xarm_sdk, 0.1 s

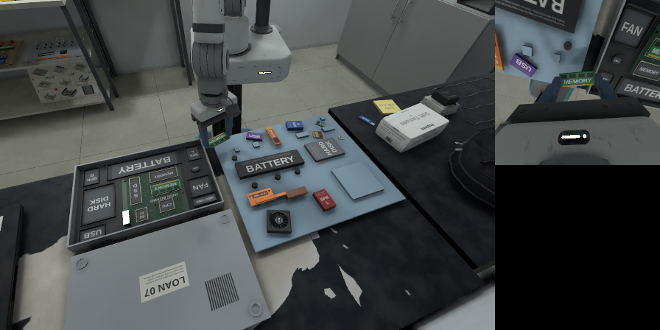R 435 -76 65, 0 1 -100, 50 -86 0, 67. Base. Camera 942 -93 536, -64 13 -76, 17 99 3
arm.set_servo_cartesian([435.0, -75.8, 64.8, -179.8, -0.4, 30.2])
arm.set_gripper_position(517)
base.move(0.0, 0.0, 0.0)

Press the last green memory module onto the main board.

arm.set_servo_cartesian([461.4, -129.6, 67.5, -179.8, -0.4, 22.7])
arm.set_gripper_position(480)
